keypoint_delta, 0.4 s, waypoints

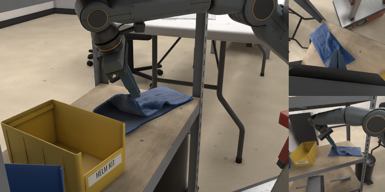R -31 375 884, 32 88 34, -1 36 -93, 2. Camera 1039, 0 40 92, 100 1 0

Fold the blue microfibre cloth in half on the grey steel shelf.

R498514495506507480498507471
